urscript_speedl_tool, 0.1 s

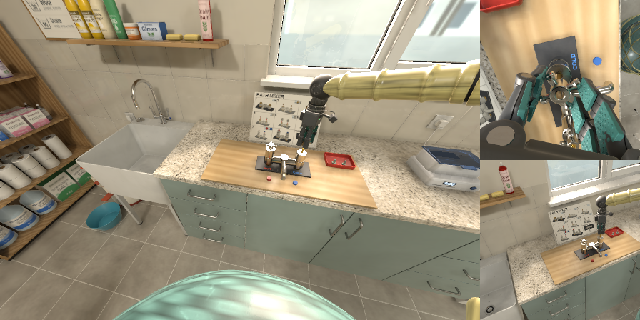R 299 418 603, 0 100 -1, -65 0 -76, 46. Base. Camera 612, 0 66 75, 100 0 0

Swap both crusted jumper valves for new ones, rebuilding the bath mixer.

speedl(in_tool([0.001, -0.007, 0.074, 0.00, 0.00, 0.00]), a=5)
rq_move(172)
set_base([0.000, 0.000, 0.00])
